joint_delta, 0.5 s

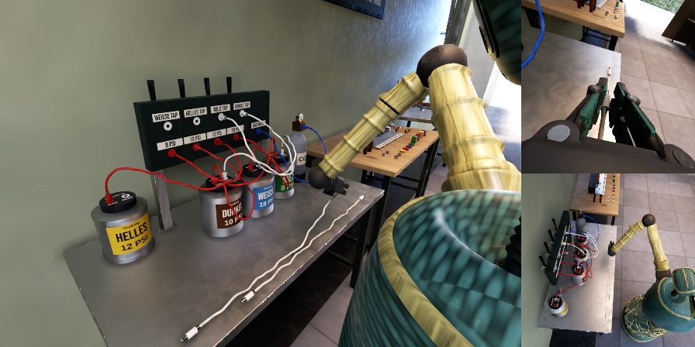R joints 146 41 0 122 -114 -83 -30, 595 -613 139, 6 -87 -49, -100 -7 -1, 14. Torso joints 501. Base. Camera 81 315 638, 69 -61 -39, -66 -75 0

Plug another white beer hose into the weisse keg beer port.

R596512611376873429358486 B500500500
